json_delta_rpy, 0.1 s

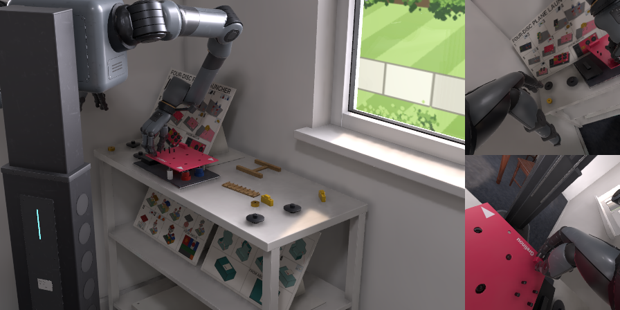R 392 -82 84, 13 9 -99, -89 45 -8, 6, tips 17 35 124, 24 58 125, 6 56 124, -14 43 56. L 419 179 194, 0 0 -100, -94 34 0, 96, tips 17 13 122, 29 -106 123, 6 -107 125, -18 -107 121. Base. Camera -1542 -1036 849, 89 31 -34, 33 -94 0

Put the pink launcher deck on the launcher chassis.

{"right": {"position": {"x": 0.0, "y": 0.0, "z": -2.0}, "grip": 0.00}}
